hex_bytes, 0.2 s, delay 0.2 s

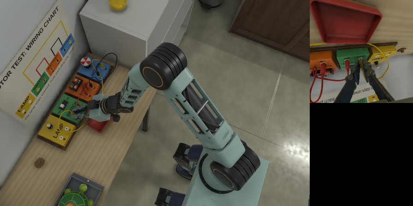R -279 1073 359, -77 63 5, -7 -1 -100, 12. Base. Camera 1140, 5 93 36, 100 -5 0

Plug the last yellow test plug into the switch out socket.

82B805822800800800FFF800800800
